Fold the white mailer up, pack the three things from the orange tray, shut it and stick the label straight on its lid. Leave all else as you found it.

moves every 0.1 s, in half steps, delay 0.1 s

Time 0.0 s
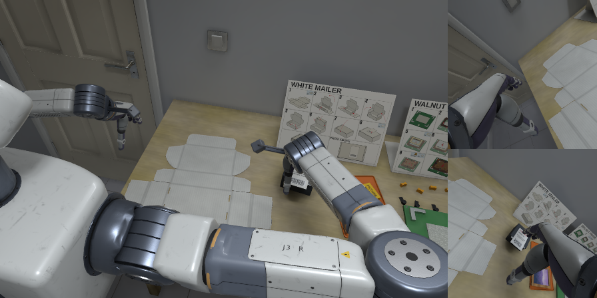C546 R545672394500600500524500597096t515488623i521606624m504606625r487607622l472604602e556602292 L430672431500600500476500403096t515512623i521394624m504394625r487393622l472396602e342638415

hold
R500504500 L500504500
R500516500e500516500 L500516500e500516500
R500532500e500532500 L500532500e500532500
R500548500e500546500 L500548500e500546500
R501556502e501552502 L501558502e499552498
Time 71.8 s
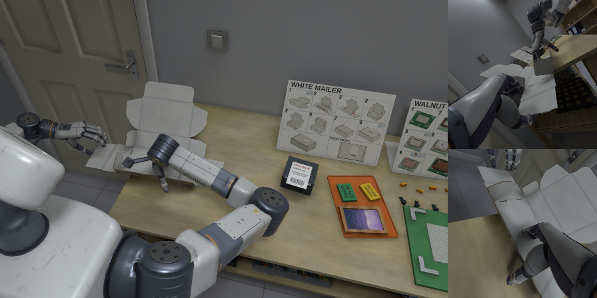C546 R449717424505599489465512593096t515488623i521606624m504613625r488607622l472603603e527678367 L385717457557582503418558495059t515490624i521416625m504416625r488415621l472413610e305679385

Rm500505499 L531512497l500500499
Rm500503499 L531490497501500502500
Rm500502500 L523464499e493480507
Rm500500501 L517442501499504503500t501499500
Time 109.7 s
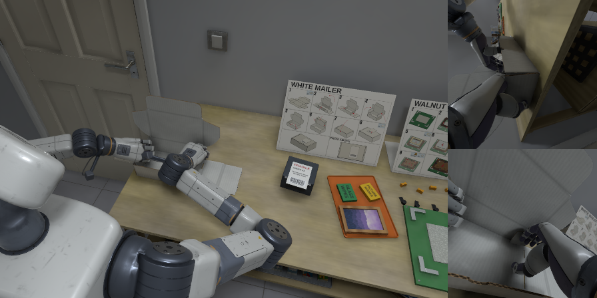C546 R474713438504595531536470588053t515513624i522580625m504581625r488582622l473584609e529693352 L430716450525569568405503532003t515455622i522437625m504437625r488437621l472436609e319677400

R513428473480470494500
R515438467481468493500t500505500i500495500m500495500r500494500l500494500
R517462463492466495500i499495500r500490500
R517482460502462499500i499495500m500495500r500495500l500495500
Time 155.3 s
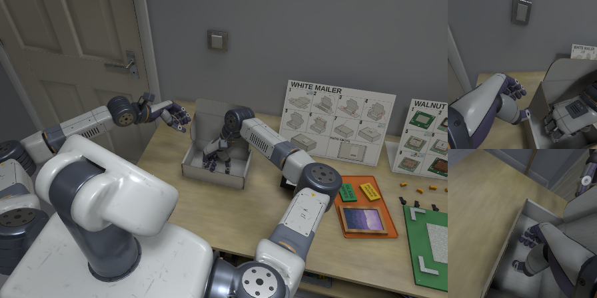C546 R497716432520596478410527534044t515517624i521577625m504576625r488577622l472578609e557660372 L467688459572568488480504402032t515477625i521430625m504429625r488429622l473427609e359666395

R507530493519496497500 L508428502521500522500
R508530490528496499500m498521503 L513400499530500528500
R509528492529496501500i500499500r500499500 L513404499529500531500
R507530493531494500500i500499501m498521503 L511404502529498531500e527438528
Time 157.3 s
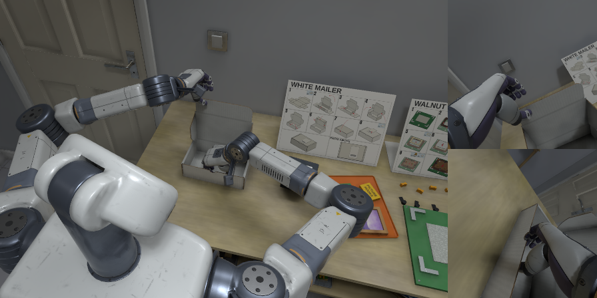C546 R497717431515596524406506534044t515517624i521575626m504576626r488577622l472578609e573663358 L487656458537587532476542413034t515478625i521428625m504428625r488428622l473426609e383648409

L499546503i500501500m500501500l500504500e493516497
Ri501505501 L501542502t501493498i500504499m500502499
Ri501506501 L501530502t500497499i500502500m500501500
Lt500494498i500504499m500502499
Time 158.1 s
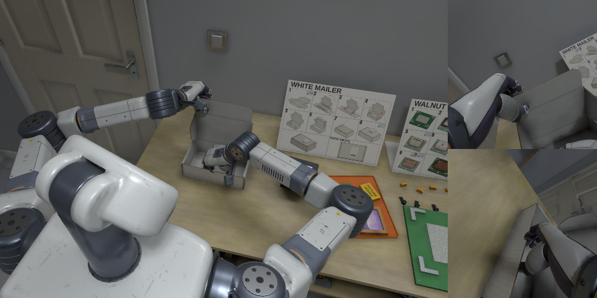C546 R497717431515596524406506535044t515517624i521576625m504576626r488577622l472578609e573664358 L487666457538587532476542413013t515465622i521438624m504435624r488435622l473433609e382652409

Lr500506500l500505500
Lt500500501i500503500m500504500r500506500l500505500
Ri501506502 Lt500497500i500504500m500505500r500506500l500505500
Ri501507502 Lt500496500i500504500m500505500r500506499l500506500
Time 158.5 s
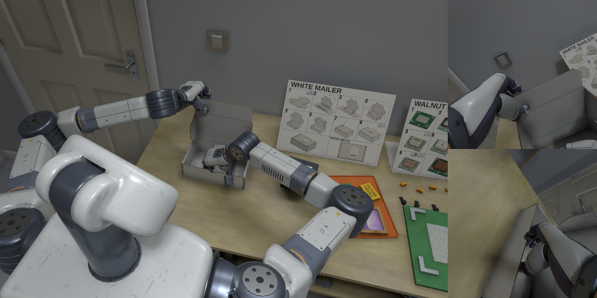C546 R497717431515596524406506535044t515517624i521576625m504576626r488577622l472578609e573664358 L487666458537587532476542412012t515466624i521439625m504439625r488444622l473441609e382652409

Li500504500m500505500l500505500
Lt500496500i500504500m500505500
Lt500498500i500504500m500505500r500501500
Lt500501500i500504500m500505500r500500501
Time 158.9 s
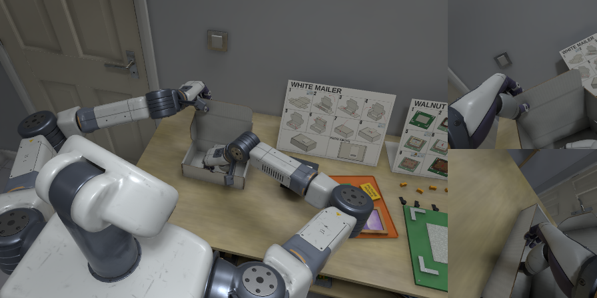C546 R497717431515596524406506535044t515517624i521575626m504576626r488577622l472578609e573664358 L487666457537587532476542413004t515463624i521444625m504444625r488448621l473446609e382652409

Ri500508501 Li500505500
Lt500494498i500502499m500500499r500501500l500503500
Ri500508500 Lt501487496i500503498m500501499r500502499
Lt502482494i500504497m500502498r500503499
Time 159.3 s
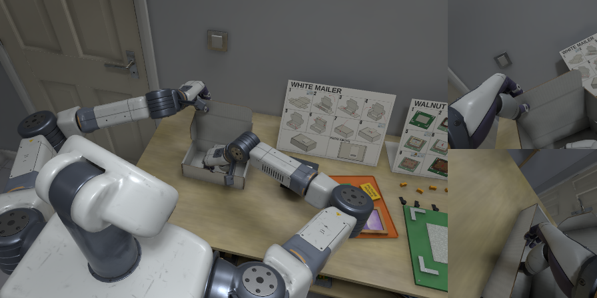C546 R497717431515596524406506535044t515517624i521576626m504576626r488577622l472578609e573664358 L487666457537587532476542412001t515464624i521447625m504448625r488448622l473448610e382652409

Lt501485495
Li499506497
Lt501487496i499506498r501504498
L500502504503500501500
L499504498517500496500
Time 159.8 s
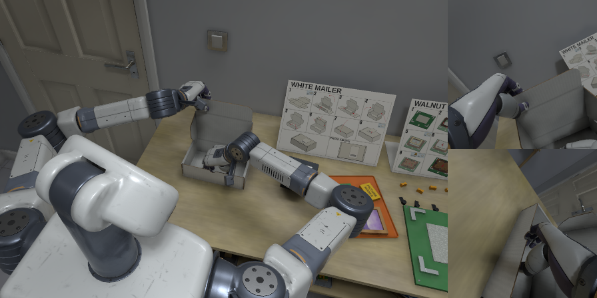C546 R497717431515596524406506534044t515517624i521576625m504576626r488577622l472578609e573664358 L487666457537587532476542412000t515461624i521446625m504448625r487449622l473449610e382652409

Ri501508502 L496508490531500492500
L495508484540500489500
L496510486540500489500
L497512488542498488500e483548485
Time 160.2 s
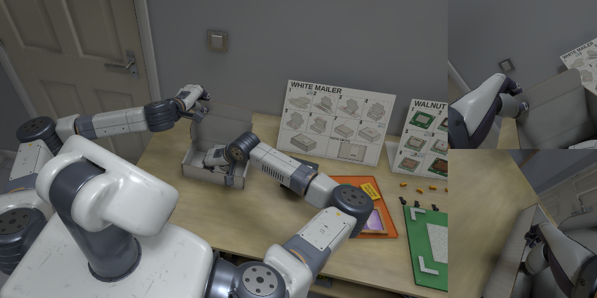C546 R497717431515596524406506534044t515517624i521576625m504576626r488577622l472578609e573664358 L486666455542577548478560423000t516461624i521446625m504448625r488449622l473449609e378660406

L497512488542498488500r500502499
L496514490542500488500
L497516492542500488500
L498518494542500488500
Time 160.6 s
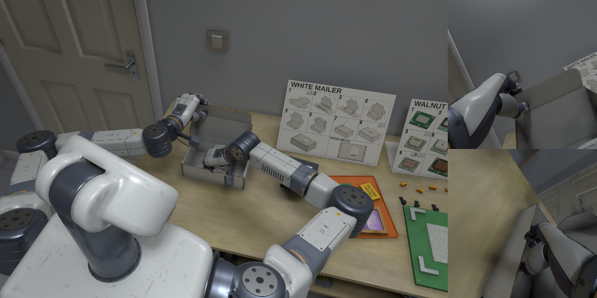C546 R497717431515596524406506535044t515517624i521576625m504576626r488577622l472578609e573664358 L486667453547558567484580442000t516461624i521444625m504448625r487449622l473449609e376670403

L500518496543500489500e499550479
L499518498543500489500e502544480
Ri501508501 L499520498545500488500e504542481
L499522498544498487500e508542483
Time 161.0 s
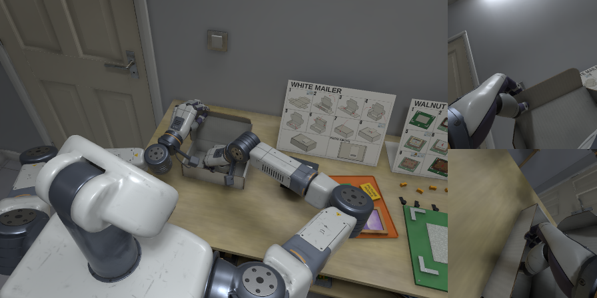C546 R497717431515596524406506535044t515517624i521576625m504576626r488577622l472578609e573663358 L485668451551533580490594467000t516461624i521444626m504448625r487449622l473449609e375678399

L499526498542498488500
L499528498539500490500t500487495i499510496
L500532500532500491500
L501536502525500494500
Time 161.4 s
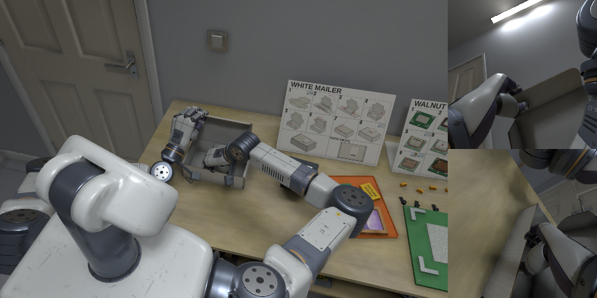C546 R497717431515596524406506535044t515517624i521576625m504576626r488577622l472578609e573664358 L485671449552507585498600493000t516460624i521445625m504447625r487449622l473449609e377685396

L500540504516500495500
L501546509508500497500t500490496i500509497m501506497r501505498
L503548512
L502538515
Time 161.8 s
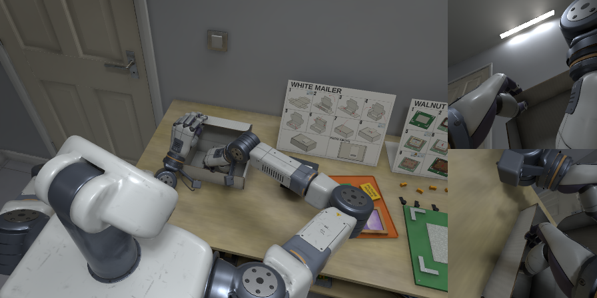C546 R498717431515596524406506535045t515517624i521577625m504576626r488577622l472578609e573664358 L484675448552495585501600505000t515458623i521445625m504446625r487446623l473449610e379688395

L504526514t500491497i500507498r501507497
L503520512i500505498
Ri502507501
hold
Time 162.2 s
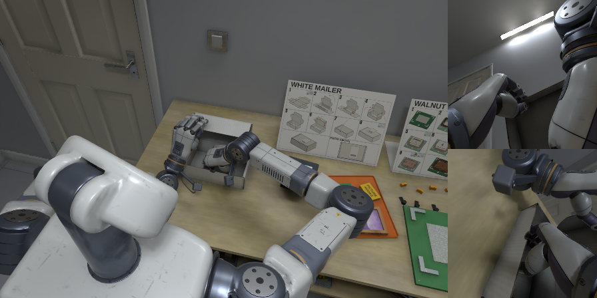C546 R497717431515596524406506535045t515517624i521576625m504576626r488577622l472578609e573664358 L485677448552495585501600505000t514460624i521447625m504446625r487446623l473449609e380688395

hold
L502506506498500501500
hold
hold
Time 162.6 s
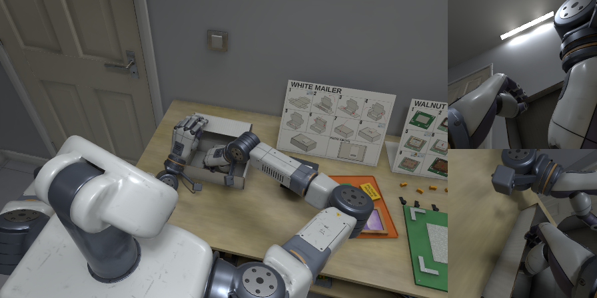C546 R497717431515596524406506535044t515517624i521576625m504576626r488577622l472578609e573664358 L484676448552495585501600506000t514460624i521447624m504446625r487446623l473449609e380688395

L502512511497500499500t502489496r502507497
L502504506500500500500
hold
hold
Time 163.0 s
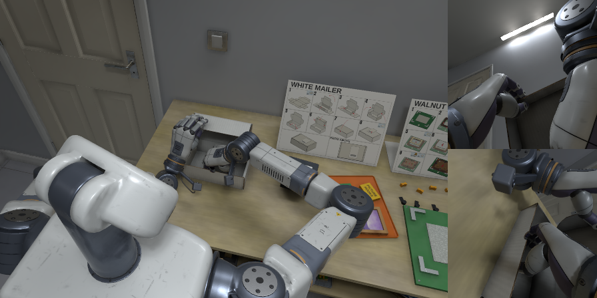C546 R497717431515596524406506535044t515517624i521576625m504576626r488577622l472578609e573664358 L484675447552493585501600507000t515460624i521447624m504447625r488447622l473449609e379688395

hold
Ri501508501
Lt500495498i500502499m500503499r500503499
Lt500501500i500501500m500501500r500501500
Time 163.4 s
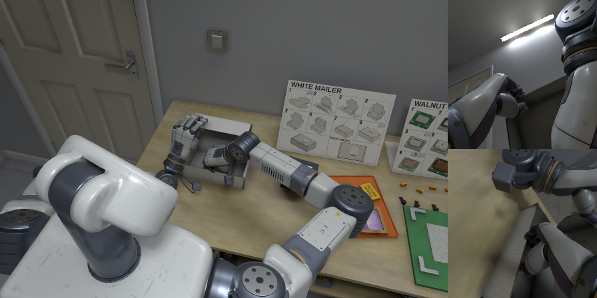C546 R497717431515596524406506535044t515517624i521576625m504576626r488577622l472578609e573664358 L484675447552493585501600507000t515460624i521447625m504447625r488447622l473449609e379688395

Lt500502500i500498500m500498500r500498500l500498500
Lt500504500i500496500m500496500r500496500l500495500
Lt500510500i500488500m500493498r500490500l500487500
Lt500513500i500486499m500486499r500486499l500482500
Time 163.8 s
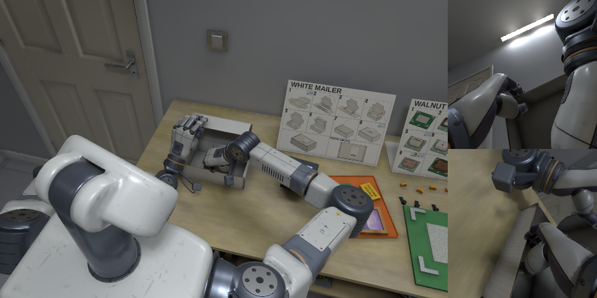C546 R497717431515596524406506535044t515517624i521576625m504576626r488577622l472578609e573664358 L484675447552493585501600507009t515465624i522440625m504441625r487441623l472444610e379688395

Ri500508501 Li499485499m500485499r500487498l500486500
Li499489500m501488500l500491500
L502506506m500496500r500497500
Lt500501501m500502501r500500501
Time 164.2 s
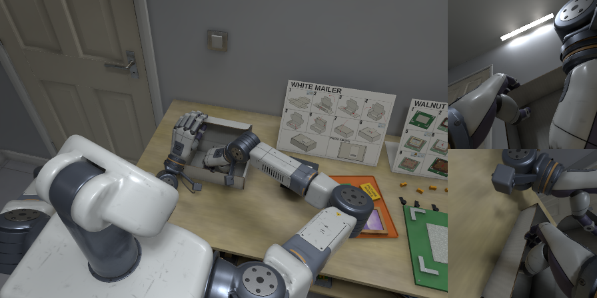C546 R497717431515596524406506535044t515517624i521576625m504576626r488577622l472578609e573664358 L485676448552494585501600507034t515474624i521425625m504426625r487429621l472430610e380688395

Li500501501m500505501
Li500502500r500501500
L499500503496500500500i500504500m500502500
L497494499493500500500i500505500
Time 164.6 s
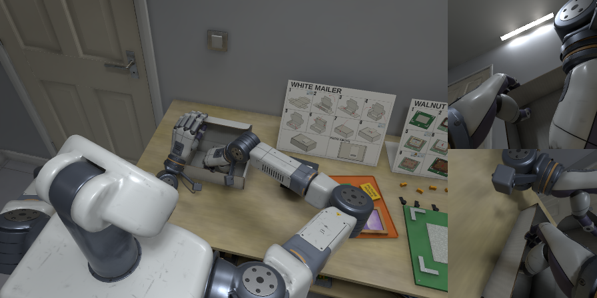C546 R497717431515596524406506534044t515517624i521576625m504576626r488577622l472578609e573664358 L485676448552495585501600506033t515475625i521425625m504430626r487430622l472429610e379688395

Ri501507502 L494488490491498501500i500505500
L488482474488500503500i500504500
R507514503 L479480459478500507500
R507490503i501508501 L468484447469500510500
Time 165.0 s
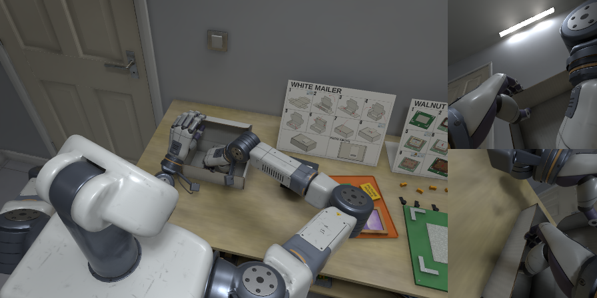C546 R497717431515596524406506534044t515517624i521576626m504576626r488577622l472578609e573664358 L483673444552501585500600499030t515475625i521429625m504431625r487430622l472429610e377688394

R504464502497508499500 L463492450464500514500i501501500e445480485
R500436500498520511500 L463498464463502516500e447466491
R503424493497530521500i500496499 L464500485463502521500
R507426488494534525500i499493499 L464506499466504524500
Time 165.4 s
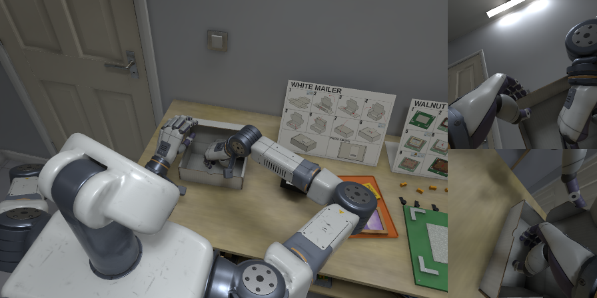C546 R498707431512597520411501545047t515517624i522582627m504576626r488577622l472578609e575660357 L475672435551530581488595472031t515475625i522430625m504430626r487430622l472429610e364682391

R512442478493534523500 L465512508466504524500
R517458463495536518500 L464514514466504524500i499501500
R526472448492538514500 L465512515466502524500
R535480442491540513500 L465512515464504525500m500502500e464432499
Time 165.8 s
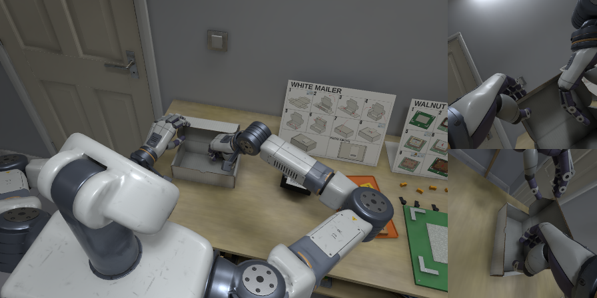C546 R501698424503599515424493565045t515517624i521577626m504576626r488577622l472578609e582658350 L468675436545555570472583452031t515475625i521429626m504430626r487430622l472429610e355671391

R544486446490540511500t500488500i500512499m500512499r500512499l500511500 L465514515464504525500e467428500
R551492453491540508500t500476501i500523500m500523500r500520500l500519497 L463516516464504525500m500502499
R559496462490540504500t501474499i500527498m500523500r500523500l499523492 L464518518464502525500m500503499
R565496468489540502500t501482498m500519500r500516500l501513494 L464518518464502525500i500501500
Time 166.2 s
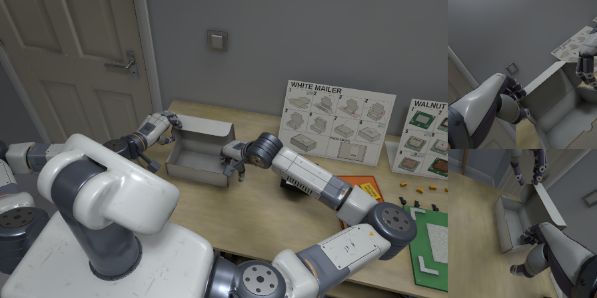C546 R509696415500600509443492582078t515501625i521594626m504593626r488592622l472593608e587657341 L461678438537574556459567438031t515475625i521430626m504429625r487430622l472429610e350661390

R573498473489542502500t500491498r500509499l500507496e526484448 L467520519464504525500
R577498475489542502500r500506499l500505497e523480450 L469520518464504525500m499503500
R581500475489536502500l499504498 L473524517466506524500m499502500
R589500472493528500500 L482524516472512520500
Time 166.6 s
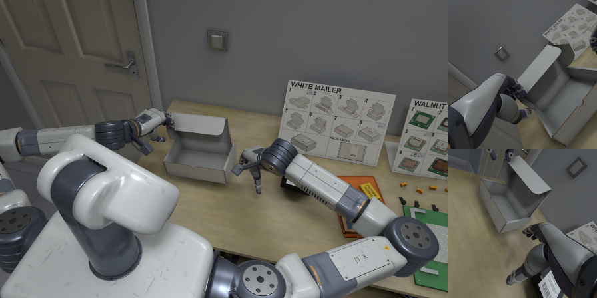C546 R525695408500600502470498595096t515487623i521606624m504606626r487606621l473602604e594654328 L454682441523592533447540425029t515475625i521431626m504432625r487430622l472429610e348649390

R599502470496522500500 L490522514481524512500m500499500
R608500469500516500500 L494520509492534503500
R611502470500514500500 L495522508499540498500
R609502471500512500500 L498524508502542496500
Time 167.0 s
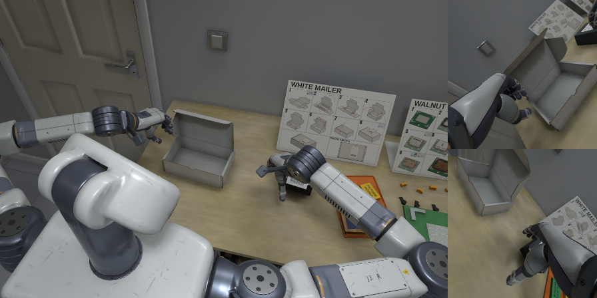C546 R543695403500600501481499598096t515487623i521606624m504606626r487607621l472604602e597652315 L452686443523595522433532432029t515475625i521431626m503432625r487430622l472429610e346647389

R612502471499514498500 L501526509502542496500
R612502471500514500500 L504526510502542496500
R611502470500514500500 L506526510502542496500
R612502471500514500500 L506526510502542496500m501499501
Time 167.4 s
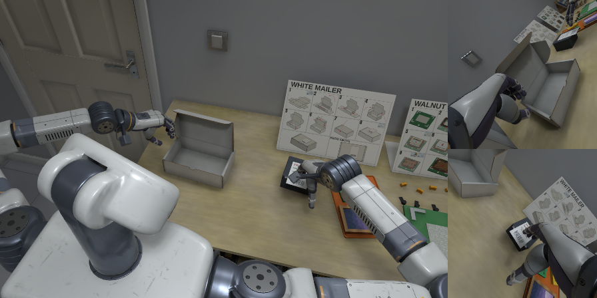C546 R565695397500600500491500600096t515487623i521606624m504606626r487607621l472604602e599648298 L453691444530594516418534454029t515475625i521431626m503431625r487430622l472429610e345647388

R612502471499514498500 L506526510502542496500
R612504471500514500500 L506528510502544496500m501499500
R609510471500512500500 L506522506502536496500
R603522472500510500500 L504510502502520499500
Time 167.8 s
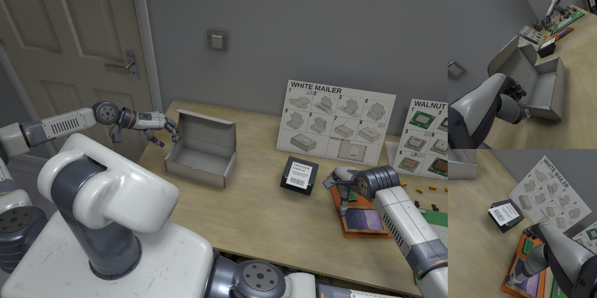C546 R589696391500600500501500600096t515487623i521606624m504606626r487607621l472604602e598643285 L454696446537593507409537481029t515475625i521431626m505431625r487430622l472429610e350655391

R594540476 L502502499
R588560477500504500500
R568560483 L500500500500500500500m499500500
R535536492
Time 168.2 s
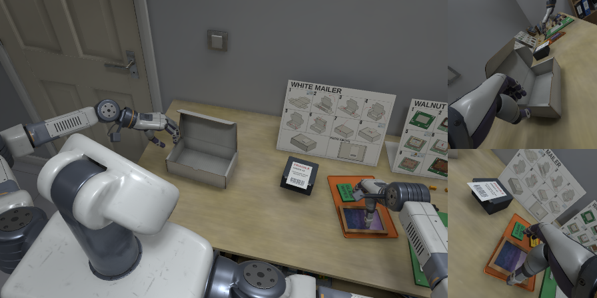C546 R606706386499600500504500600096t515487623i521606624m504606626r487607621l472604602e597643282 L454696446537593506409537484030t515475625i521431626m504430625r487430622l472429610e350655392

hold
hold
hold
R500500500
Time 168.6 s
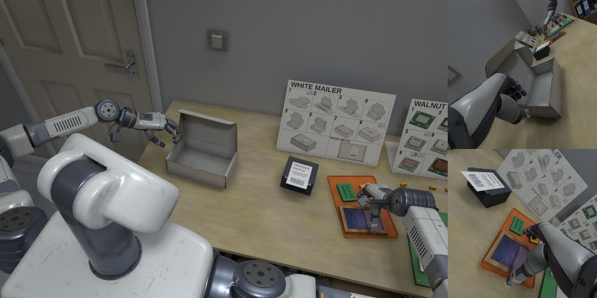C546 R607707386500600500504500600096t515487623i521606624m504606626r487607621l472604602e597643282 L454696446537593506409537484030t515475625i521431626m504431625r487430622l472429610e350655392

hold
R499498498 L501500497
R498496497 L501498494m501500500
hold
R501498497
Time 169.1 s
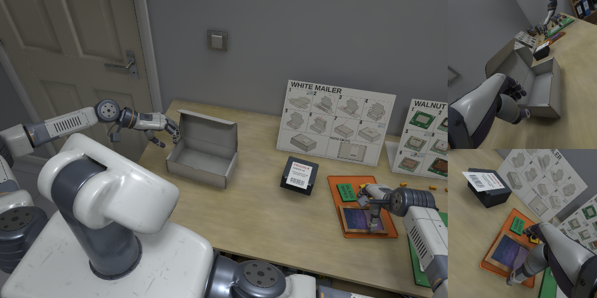C546 R607707386500600500504500600096t515487623i521606624m504606626r487607621l472604602e597643282 L454696446537593506409537484030t515475625i521431626m504431625r487430622l472429610e350655392

L500500500
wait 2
L481496496
L461492491e471488476
L449488487
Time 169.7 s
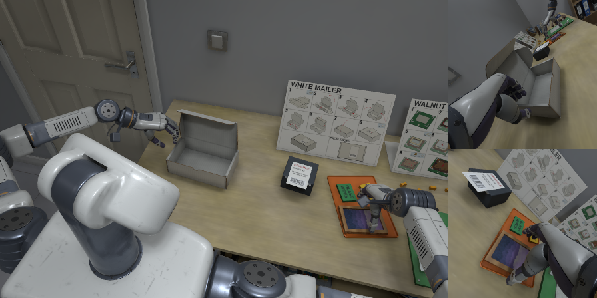C546 R607707386500600500504500600096t515487623i521606624m504606626r487607621l472604602e597643282 L454696445537593506409537484030t515475625i521431626m505431625r487430622l472429610e349655391

L452488488
L469494492
hold
hold
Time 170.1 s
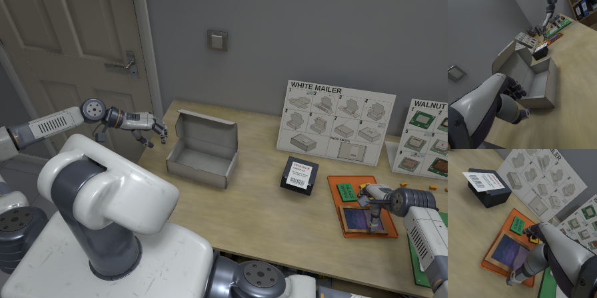C546 R607706386500600500504500600096t515487623i521606624m504606626r487607621l472604602e597643282 L445694443537593507409537484030t515475625i521431626m505431625r487430622l472429610e343653386

hold
R475468509500502512500t500511502i500491502m500488500r500487500l500491505 L495498477501494513500t500511500i500489500m499489500r500489500l500489500
R449436521501506523500 L492496453503488527500t500515500i500485500m499485500r500485500l501488500
R431426532502508529500t500514501i500490501m500489500r500488500l501491504 L507496444503484531500r500488500
